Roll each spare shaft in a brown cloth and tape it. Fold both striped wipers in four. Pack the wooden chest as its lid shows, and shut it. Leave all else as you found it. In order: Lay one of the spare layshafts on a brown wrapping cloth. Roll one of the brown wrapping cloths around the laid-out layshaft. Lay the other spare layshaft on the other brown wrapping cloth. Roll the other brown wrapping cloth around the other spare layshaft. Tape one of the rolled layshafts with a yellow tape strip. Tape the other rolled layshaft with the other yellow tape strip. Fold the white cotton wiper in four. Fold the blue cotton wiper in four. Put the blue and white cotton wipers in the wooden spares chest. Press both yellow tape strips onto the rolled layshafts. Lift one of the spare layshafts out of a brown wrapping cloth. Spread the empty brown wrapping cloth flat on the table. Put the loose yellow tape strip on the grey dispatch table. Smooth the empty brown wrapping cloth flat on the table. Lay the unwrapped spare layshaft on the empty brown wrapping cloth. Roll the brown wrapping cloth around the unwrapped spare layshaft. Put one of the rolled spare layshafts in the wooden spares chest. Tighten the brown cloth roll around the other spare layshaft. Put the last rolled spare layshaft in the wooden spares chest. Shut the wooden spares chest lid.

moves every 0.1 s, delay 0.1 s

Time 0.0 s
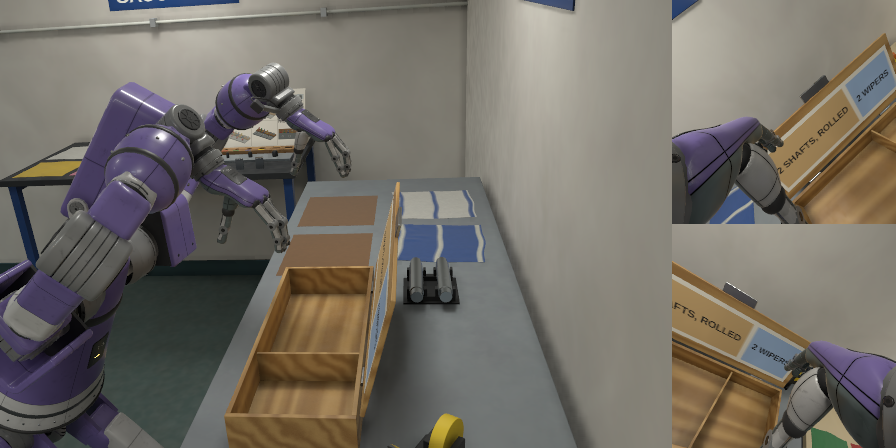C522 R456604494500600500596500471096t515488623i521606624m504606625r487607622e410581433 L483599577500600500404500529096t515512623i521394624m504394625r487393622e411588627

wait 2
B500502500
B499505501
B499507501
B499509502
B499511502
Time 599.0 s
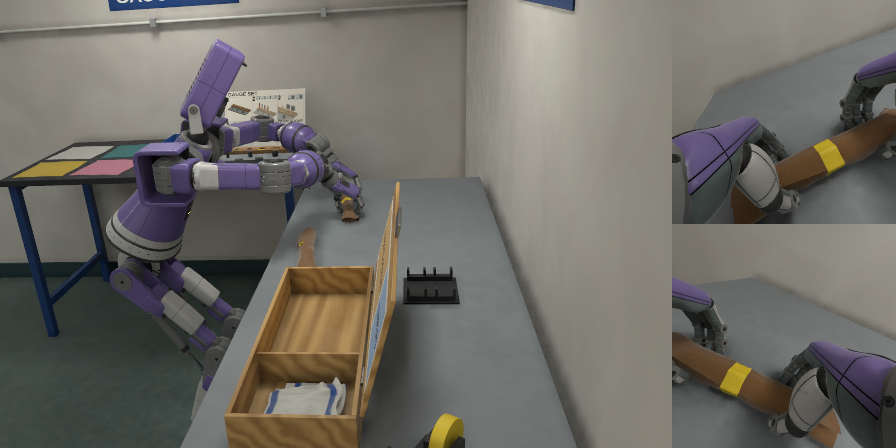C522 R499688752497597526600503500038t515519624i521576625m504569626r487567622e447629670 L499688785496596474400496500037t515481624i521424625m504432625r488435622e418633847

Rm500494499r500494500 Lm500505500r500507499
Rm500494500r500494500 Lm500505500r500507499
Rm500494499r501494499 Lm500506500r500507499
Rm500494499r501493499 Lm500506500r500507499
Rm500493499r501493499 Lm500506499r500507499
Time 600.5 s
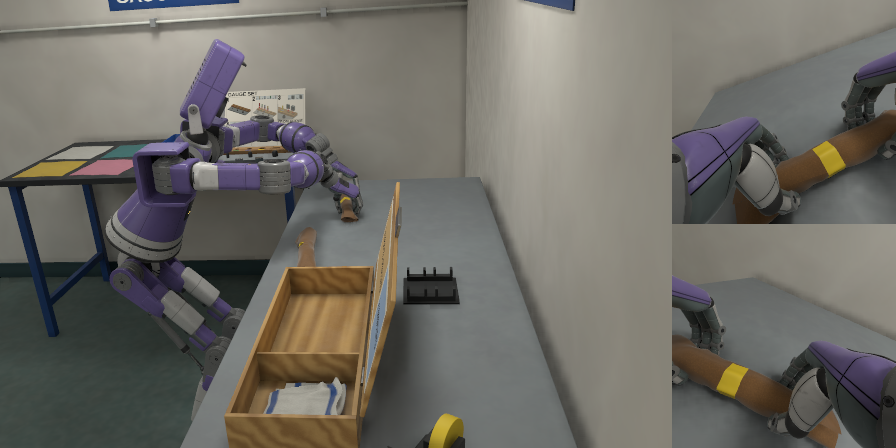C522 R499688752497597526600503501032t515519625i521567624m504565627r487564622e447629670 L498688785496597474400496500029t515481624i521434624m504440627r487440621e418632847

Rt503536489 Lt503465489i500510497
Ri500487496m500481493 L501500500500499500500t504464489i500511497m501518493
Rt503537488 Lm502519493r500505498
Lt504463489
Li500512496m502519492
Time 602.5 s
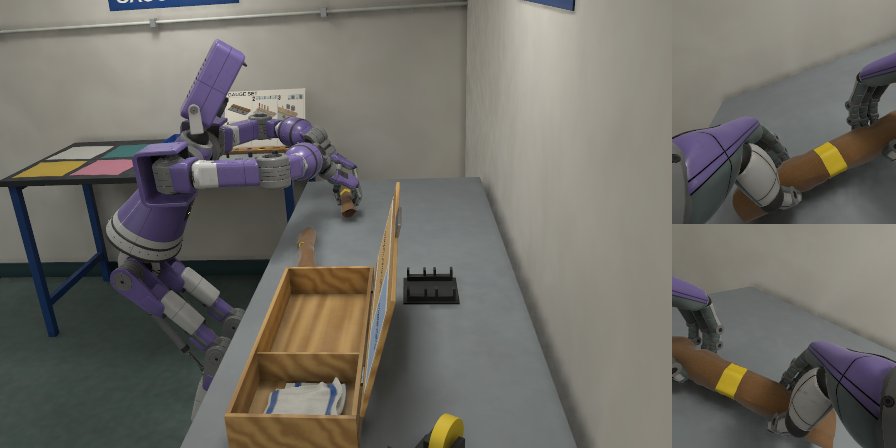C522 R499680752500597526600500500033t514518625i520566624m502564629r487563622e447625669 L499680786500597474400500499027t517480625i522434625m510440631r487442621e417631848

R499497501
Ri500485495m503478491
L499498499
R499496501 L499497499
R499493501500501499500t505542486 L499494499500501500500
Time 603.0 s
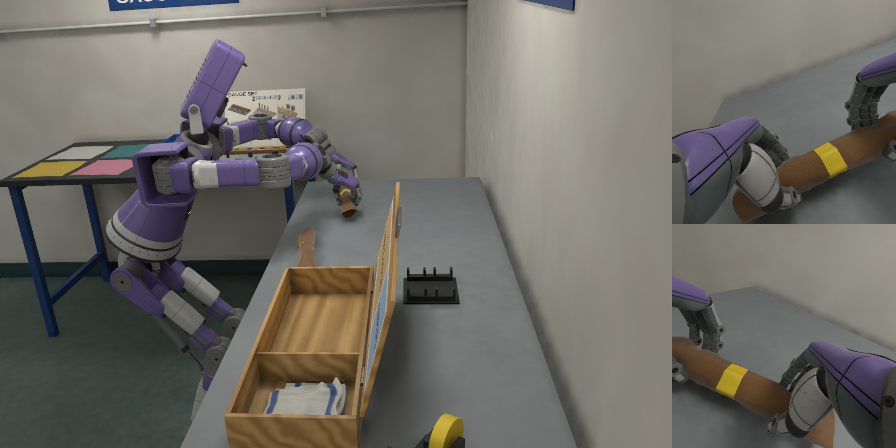C522 R499680752499597526600500501032t514517625i520565624m501564629r487563622e447625669 L499680785500597474400500499027t516480625i522434625m510441631r487442621e417631848

R499489501 L499490499500501499500
R498484501500502499500e500488502 L499485499499502498500
R498480501500502498500 L500481499499502498500e499493501
R498477501500503498500 L500477499500503498500
R498475500500503498500 L501475498500503498500t504462487
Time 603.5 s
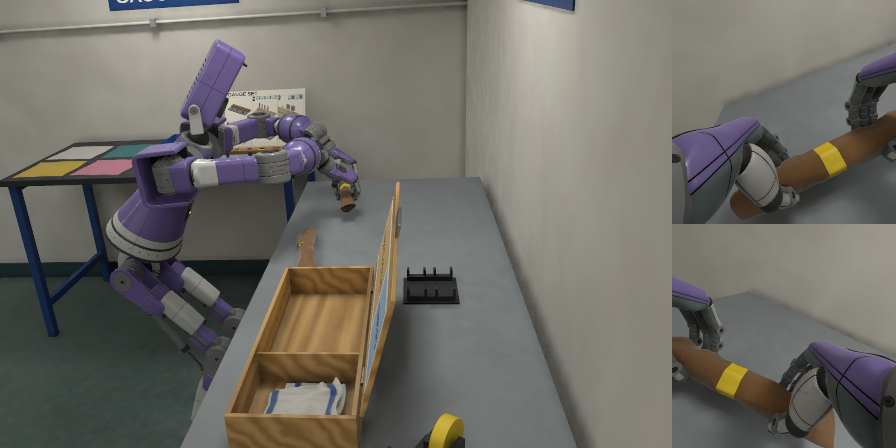C522 R499674752502597526600498498030t514519625i520563624m500563629r487563622e447622669 L501675787504597474400505500055t517488625i524416626m513418633r487446620e416629848

R497505499499499501500t503521491i500493498m502489495r501497499 L494492502502500499500t502475490i498523494
Rt502515494m502493498 L500496505502499498500t500486494
Ri500491498
Rt501516493i500489497m502492497r500499500 L502502500i499510497
Rt501517492i500488496m500490496 Lt500485494
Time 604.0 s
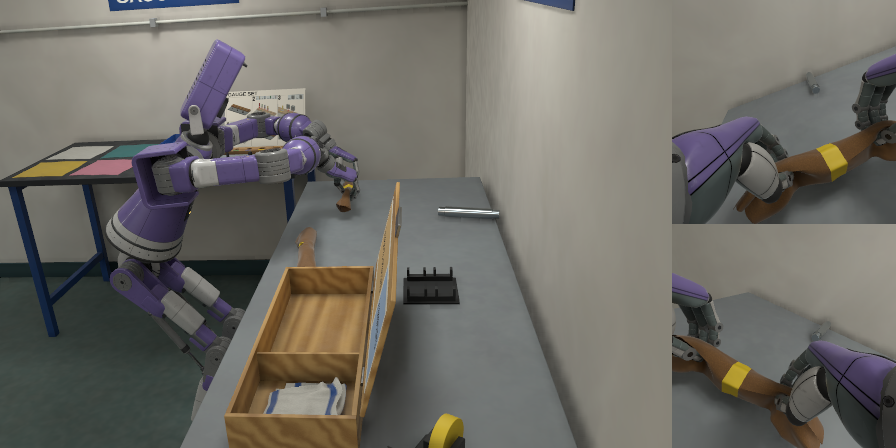C522 R499674752502597525600498499000t518544620i521558623m505548625r488558620e447621669 L501674787504597475400505500000t519456619i522441623m508451627r488445620e416629848

Rt501518491
Ri499487495r500499500 Lt500484493i498511496 B500498500
Rt499519491 Li498512496 B500495500
B501492500
Rr500499500 B501491500
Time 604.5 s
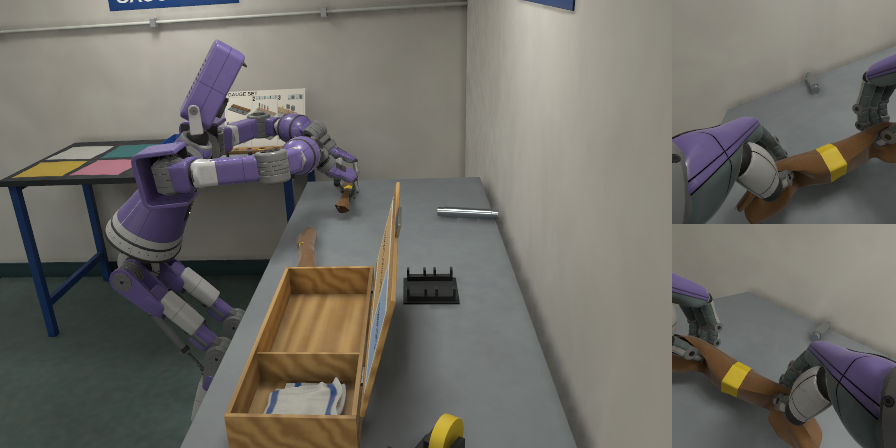C522 R498674750502597525600498499000t520543621i522558624m508548626r488556620e447621667 L500674785504597475400505500000t519456620i521441624m508451627r488445620e416629846

Rt499520491 B501491500
B500492500
Rr500499500 B500493500
hold
Ri498486495 B500498500
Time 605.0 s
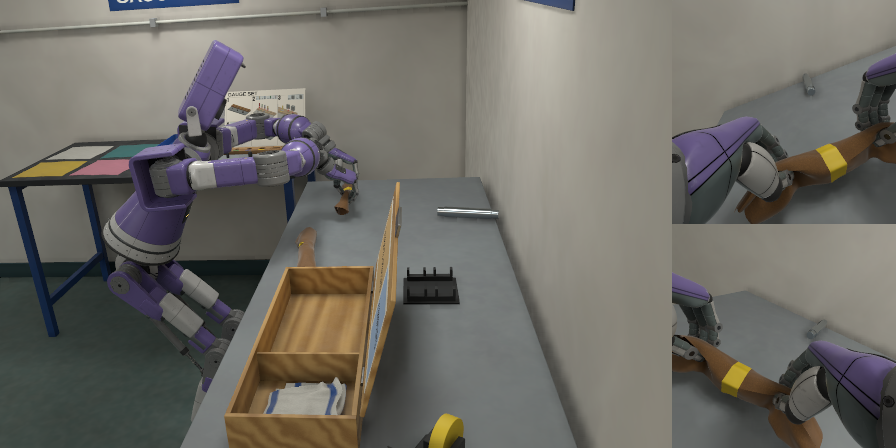C522 R498674746502597525600498499000t520544621i522558624m508548626r488555620e446621663 L500674781504597475400505500000t519456620i521441624m508451627r488445620e416629843

Rr500499500
hold
Rt499520490i499486494 B500499500
Rr500499500
B501498500
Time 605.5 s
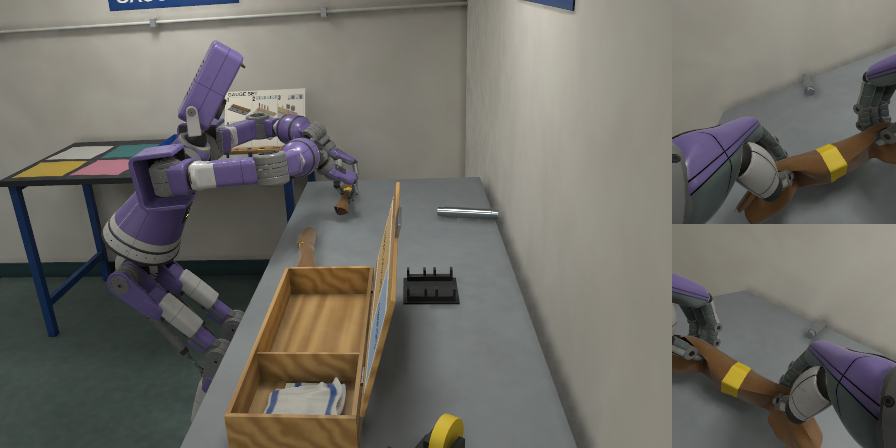C522 R498674746502597525600498499000t520543621i521558625m508548626r488554620e446621663 L500674781504597475400505500000t519456620i521441624m508451627r488445620e416629842

B501498500
Rr500499500 B500497500
B500497500
B500497500
Rr500499500 B500497500
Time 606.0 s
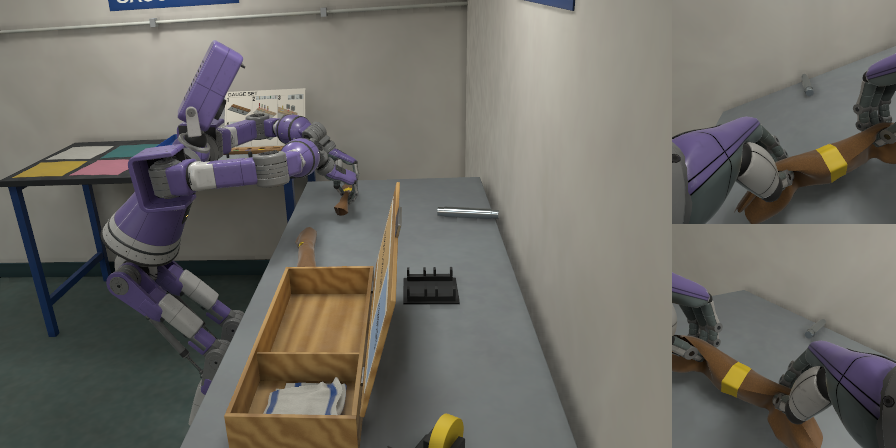C522 R498674745502597525600498499000t520543621i521558625m508548626r488553620e446621661 L500674779504597475400505500000t519456620i521441624m508451627r488445620e416629841

B500496500
B500495500
Rr500499500 B501495500
B501495501
B500496501
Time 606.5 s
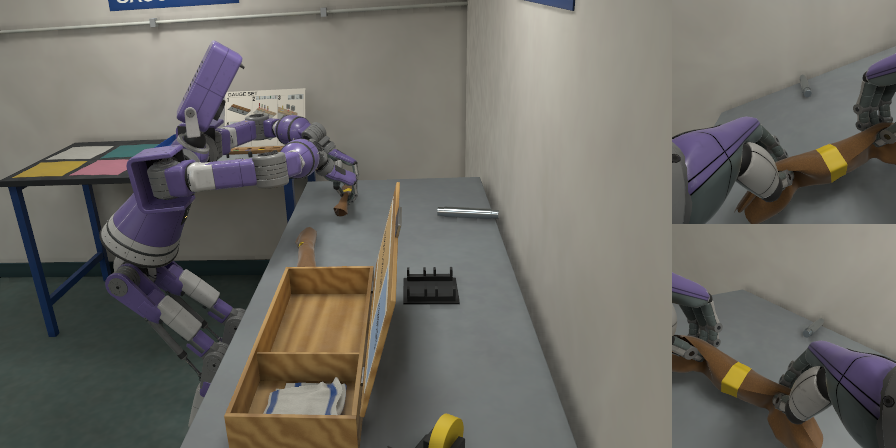C522 R498674742502597525600498499000t520543621i521558625m508548626r488552620e446621659 L500674777504597475400505500000t519456620i521441624m508451627r488445620e416629838

Rr500499500 B500495500
B500495500
R500500499 B501495500
Rr500499500 B500495500
B500494500
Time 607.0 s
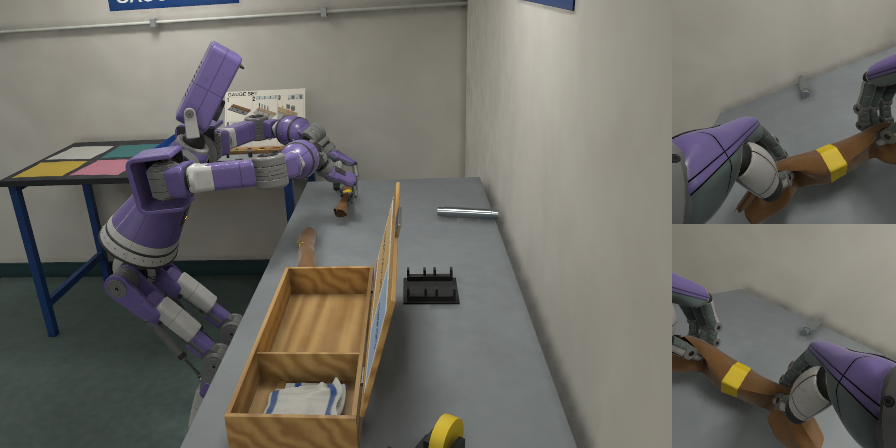C522 R498674740502597525600498499000t520543621i521558625m508548626r488551620e446621657 L500674775504597475400505500000t519456620i521441624m508451627r488445620e415629837

B500494500
Rr500499500 B501494500
B501494500
B501494500
Rr500499500 B500494500
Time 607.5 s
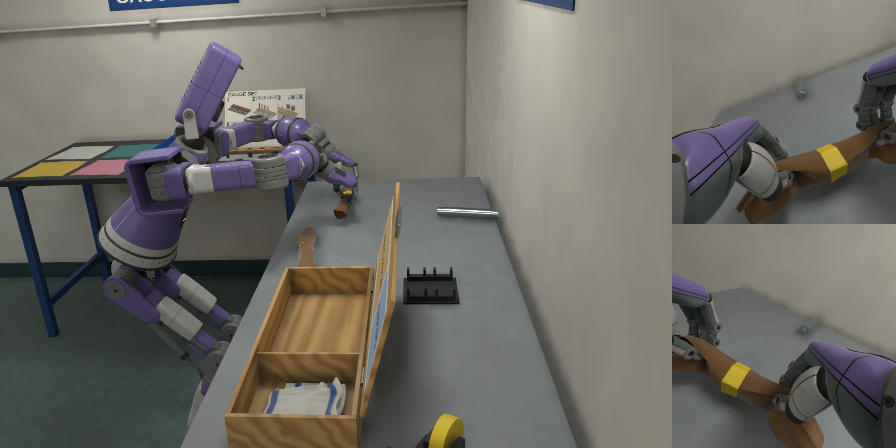C522 R498674737502597525600498499000t520543621i521558625m508548626r488549620e446621654 L500674772504597475400505500000t519456620i521441624m508451627r488445620e415629833

B500495500
B500495500
Rr500499500 B500495500
B500494500
Rr500499500 B501494500
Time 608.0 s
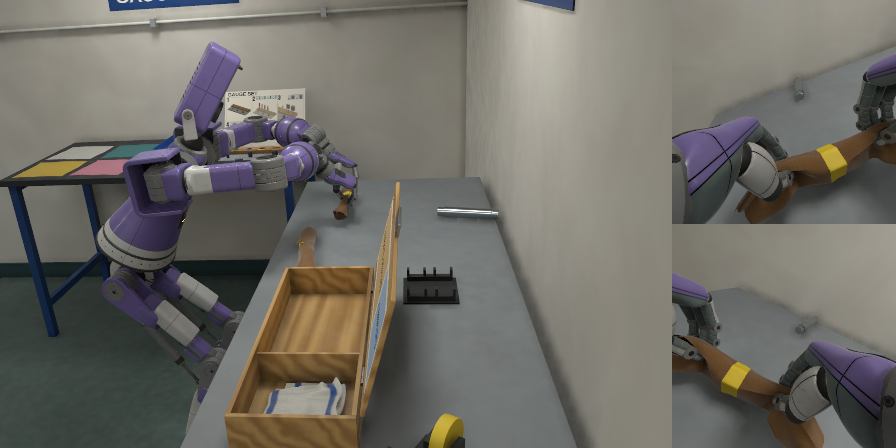C522 R497674734502597525600498499000t520543621i521558625m508548626r488548620e446621651 L500674769504597475400505500000t519456620i521441624m508451627r488445620e415629831

Rr500499499 B501495500
B500496500
Rr500499500 B500496500
B500496501
B501496501
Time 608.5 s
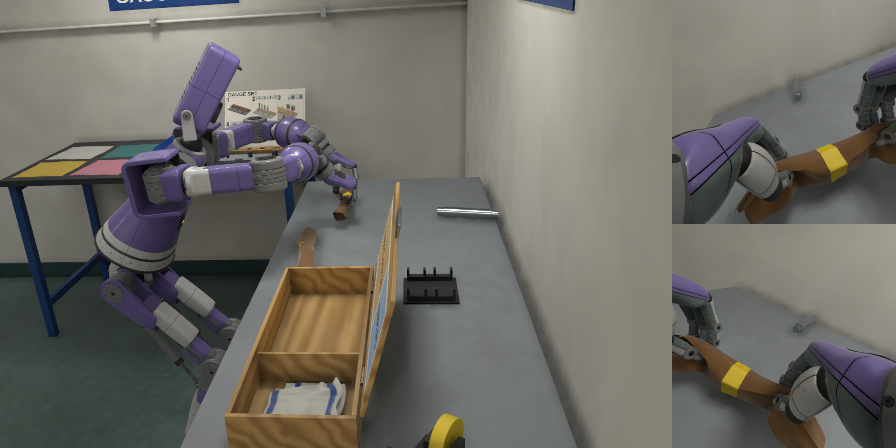C522 R497674732502597525600498499000t520543621i521558625m508548626r488547620e446621649 L499674767504597475400505500000t519456620i521441624m508451627r488445620e415629828

Rr500499500 B500496500
B500496500
B500497500
Rr500499500 B500497500
hold
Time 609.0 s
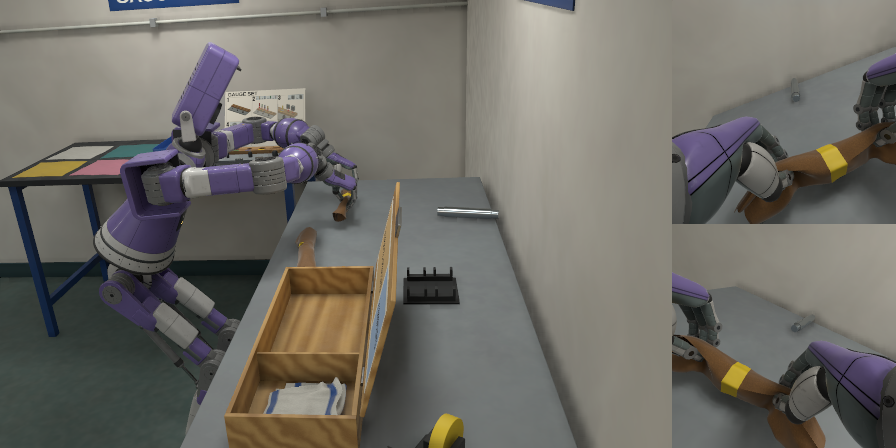C522 R497674730502597525600498499000t520543621i521558625m508548626r488546620e446621647 L499674765505597475400505500000t519456620i521441624m508451627r488445620e415629826

B500498500
Rr500499500 B501498500
hold
hold
Rr501499500
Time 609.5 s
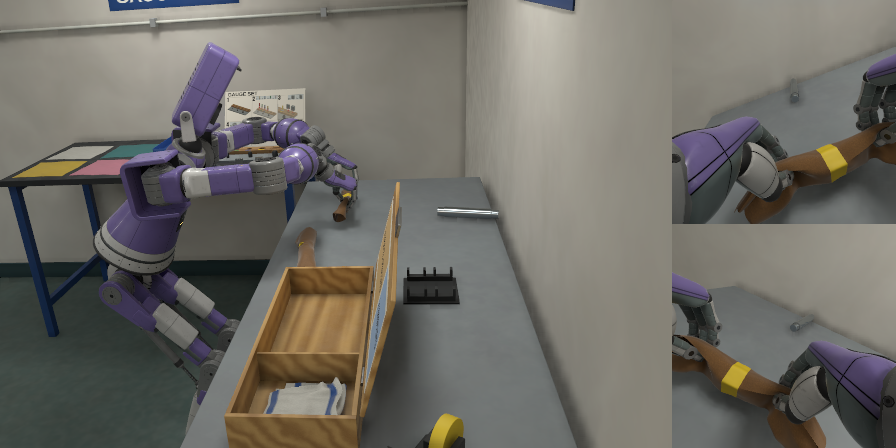C522 R497674729502597525600498499000t520543621i521558625m508548626r488545620e446621646 L500674764504597475400505500000t519456620i521441624m508451627r488445620e415629825

B500499500
B500497500
B500495500
hold
B500498500
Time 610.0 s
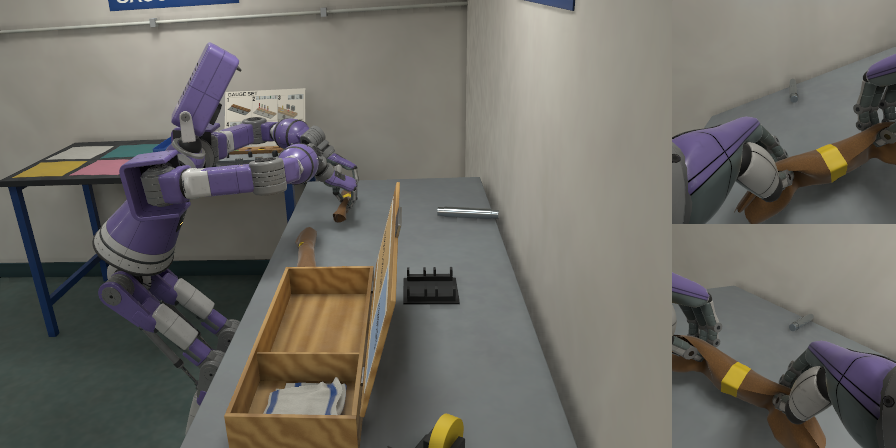C522 R497674728502597525600498499000t520543621i521558625m508548626r489544620e446621644 L499674763504597475400505500000t519456620i521441624m508451627r488445620e415629824

hold
B500499500
hold
B500498500
hold
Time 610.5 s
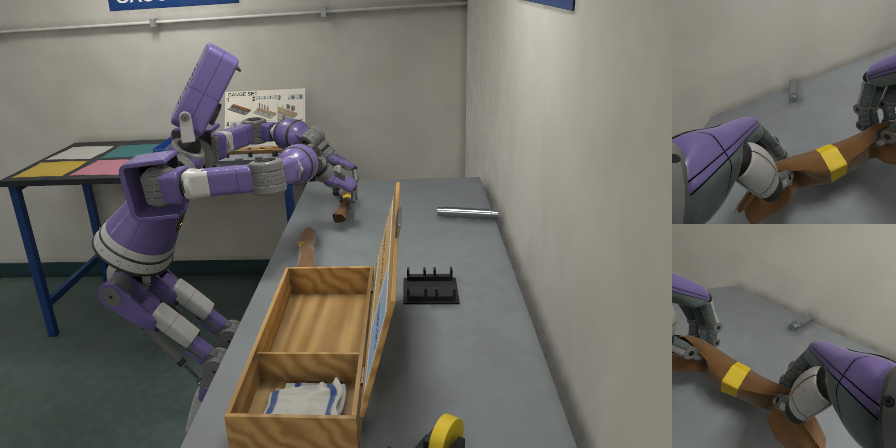C522 R497674727502597525600498499000t520543621i521558625m508548626r489544620e446621644 L499674762504597475400505500000t519456620i521441624m508451627r488445620e415629823

B500498500
B500497500
B500496500
B501496500
B501497500
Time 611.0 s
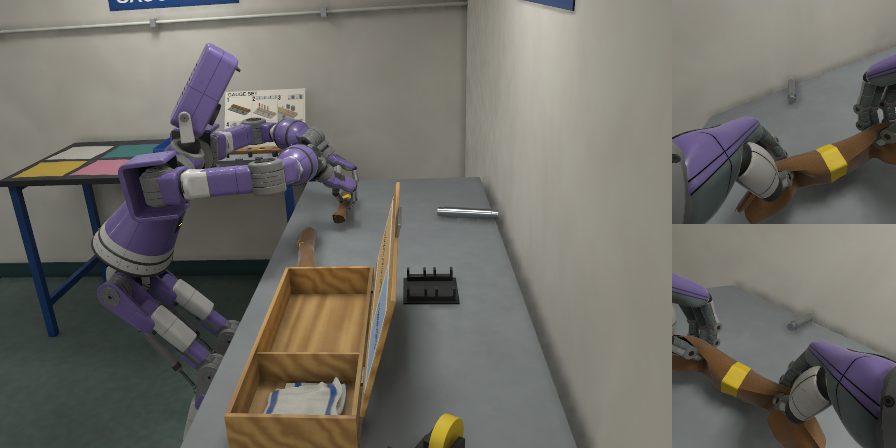C522 R497674726502597525600498499000t520543621i521558625m508548626r489544620e446621642 L499674761505597475400505500000t519456620i521441624m508451627r488445620e415629822

B500497500
B500496500
B500495500
B500495500
B500495500
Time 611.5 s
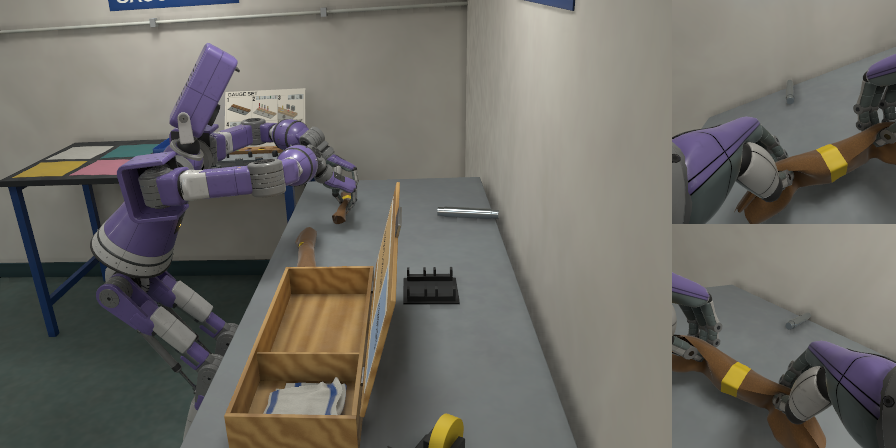C522 R497674723502597525600498499000t520543621i521558625m508548626r489544620e445621640 L499674759504597475400505500000t519456620i521441624m508451627r488445620e414629820

B501495501
B501495501
B501495500
B500494500
B500494500
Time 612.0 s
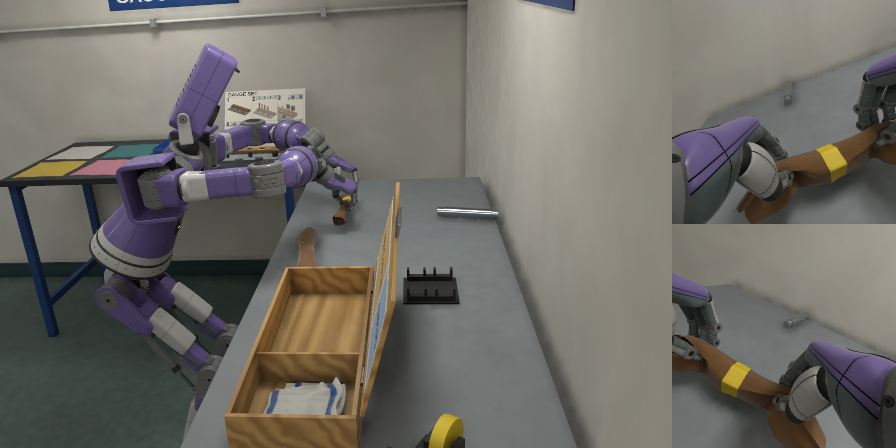C522 R497674721502597525600498499000t520543621i521558625m508548626r489544620e446621638 L499674756504597475400505500000t519456620i521441624m508451627r488445620e414629817

B500494500
B500495500
B500495500
B501494500
B501494500
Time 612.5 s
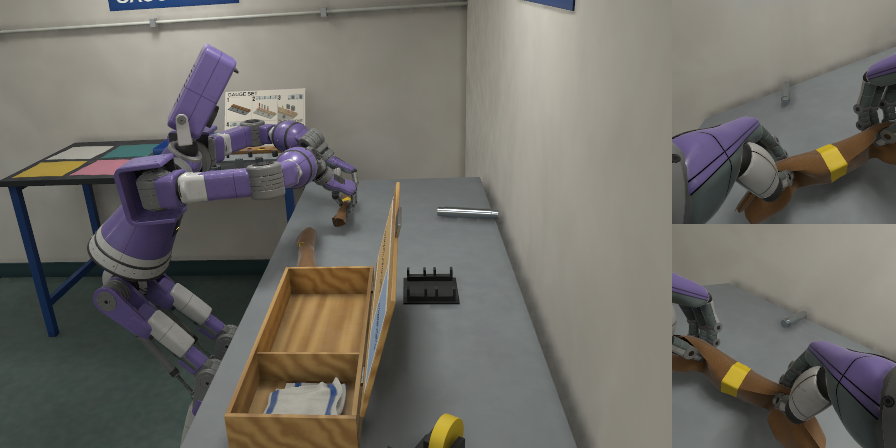C522 R497674719502597525600498499000t520543621i521558625m508548626r489544620e445621635 L499674754505597475400505500000t519456620i521441624m508451627r488445620e414629815

B501494500
B500494500
B500495500
B500495500
B500495500
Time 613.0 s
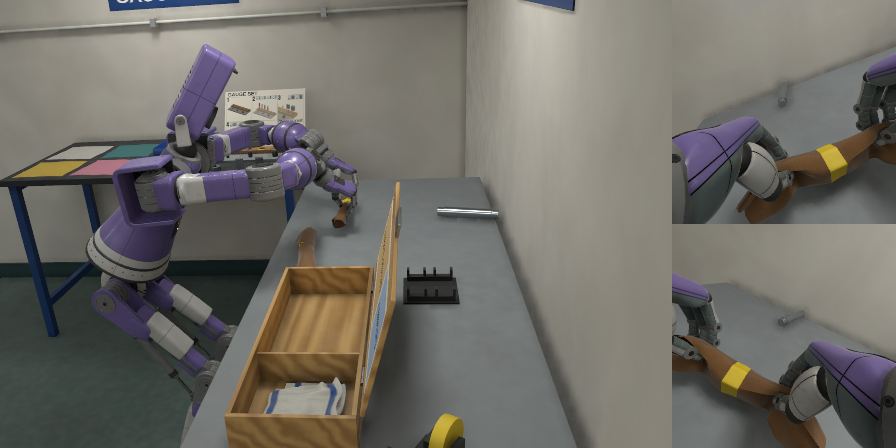C522 R496674715502597525600498499000t520543621i521558625m508548626r489544620e445621632 L499674750505597475400505500000t519456620i521441624m508451627r488445620e414629811

B500495500
B501495500
B501495500
B500496501
B500496500
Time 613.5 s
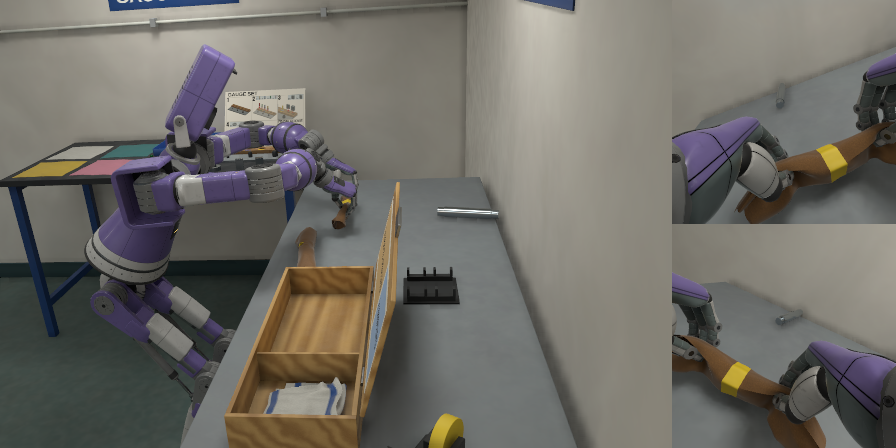C522 R497674713502597525600498499000t520543621i521558625m508548626r489544620e445621630 L499674748504597475400505500000t519456620i521441624m508451627r488445620e414629809

B500497500
B500497500
B500497500
B501497500
B501497500
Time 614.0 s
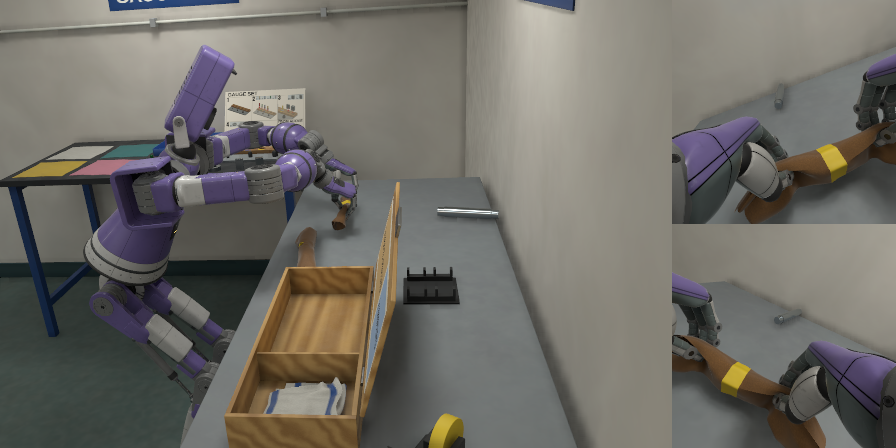C522 R496674711502597525600498499000t520543621i521558625m508548626r489544620e445621628 L498674746505597475400505500000t519456620i521441624m508451627r488445620e414629807

hold
B500499500
B500499500
hold
hold
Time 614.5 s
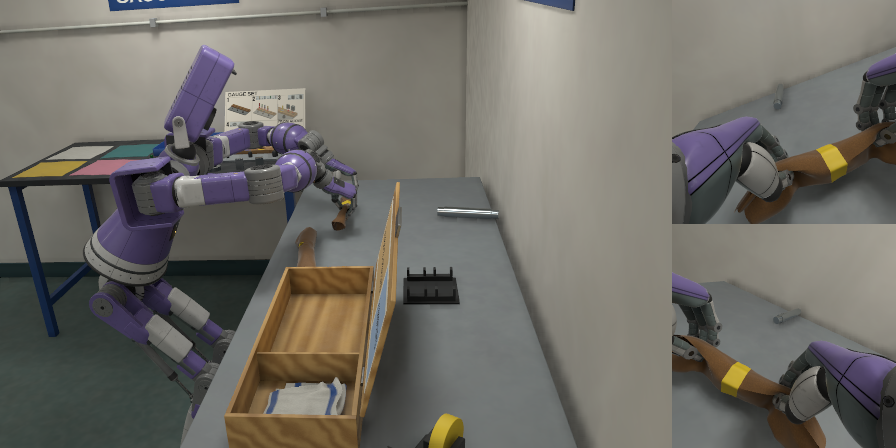C522 R496674711502597525600498499000t520543621i521558625m508548626r489544620e445621627 L499674746505597475400505500000t519456620i521441624m508451627r488445620e414629806

B500499500
B500497500
B500496500
hold
hold
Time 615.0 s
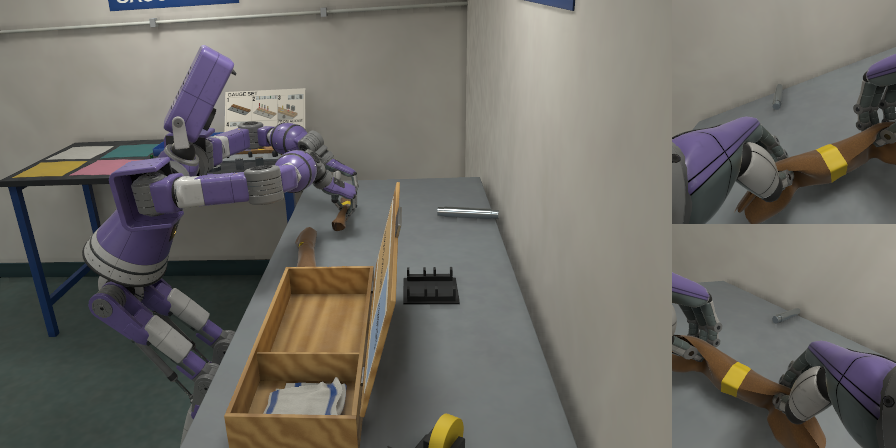C522 R496674709502597525600498499000t520543621i521558625m508548626r489544620e445621626 L498674744505597475400505500000t519456620i521441624m508451627r488445620e414629805

hold
B500499500
hold
B500498500
B500498500
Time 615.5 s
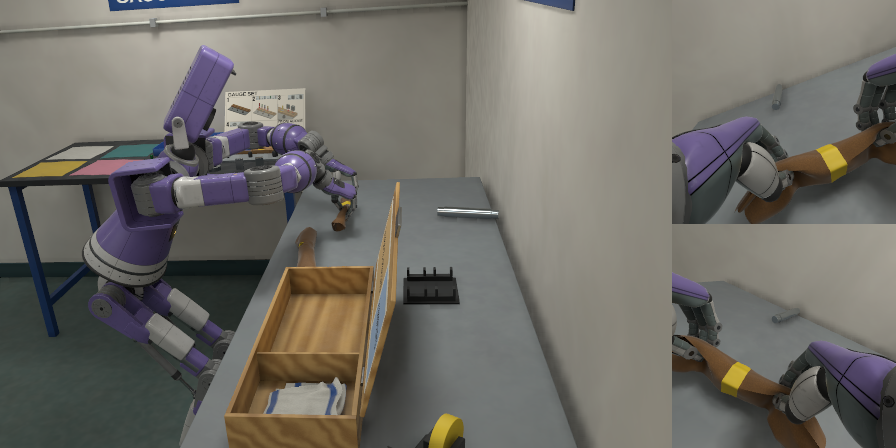C522 R496674709502597525600498499000t520543621i521558625m508548626r489544620e445621626 L498674744505597475400505500000t519456620i521441624m508451627r488445620e414629805

B500497500
B500497500
B500497500
B500497500
B501496500
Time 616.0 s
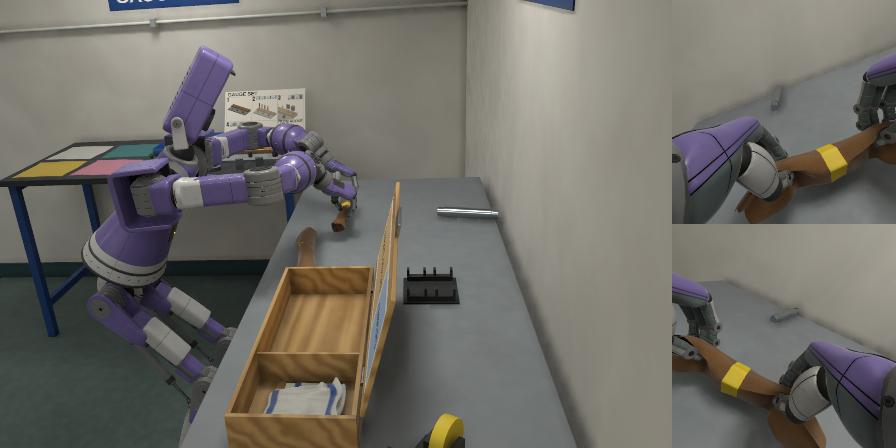C522 R496674707502597525600498499000t520543621i521558625m508548626r489544620e445621624 L498674743505597475400505500000t519456620i521441624m508451627r488445620e413629803

B501496501
B500495501
B500495500
B500495500
B500495500
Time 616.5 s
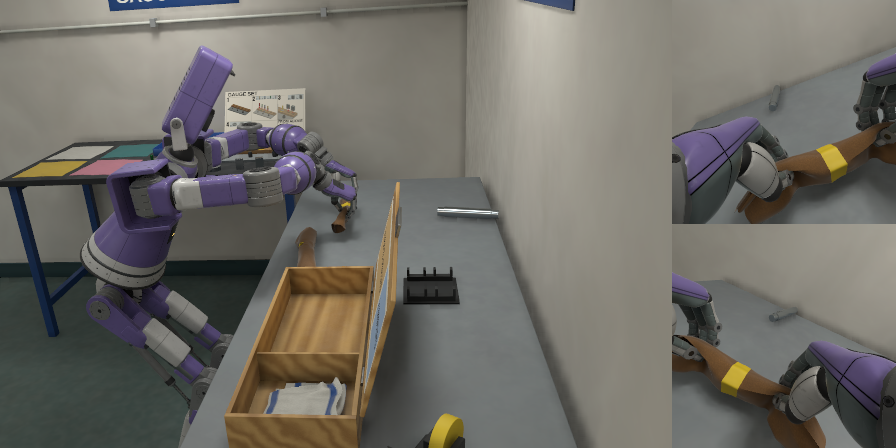C522 R496674705502597525600498499000t520543621i521558625m508548626r489544620e445621622 L498674740505597475400505500000t519456620i521441624m508451627r488445620e413629801

B500495500
B501495500
B501495500
B501494500
B500494500
